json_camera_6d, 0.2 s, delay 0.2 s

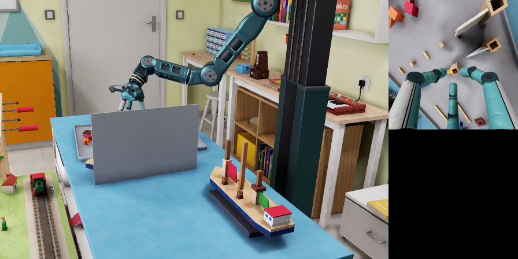R -265 -35 1725, -13 96 24, 67 -10 74, 31, tips 0 -24 152, 21 12 152, -21 12 153. Base. Camera 624, 3 -94 -34
{"arm": {"position": [-0.265, -0.035, 1.725], "rotation": [-0.735, -0.253, 0.629, 0.666, -0.096, 0.739], "gripper": 0.031, "thumb": [0.000, -0.024, 0.152], "index": [0.021, 0.012, 0.152], "middle": [-0.021, 0.012, 0.153]}, "base": [0.000, 0.000, 0.000]}

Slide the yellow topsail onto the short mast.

{"arm": {"position": [-0.267, -0.014, 1.732], "rotation": [-0.736, -0.255, 0.627, 0.665, -0.097, 0.741], "gripper": 0.031, "thumb": [0.000, -0.024, 0.152], "index": [0.020, 0.012, 0.152], "middle": [-0.020, 0.012, 0.152]}, "base": [0.000, 0.000, 0.000]}
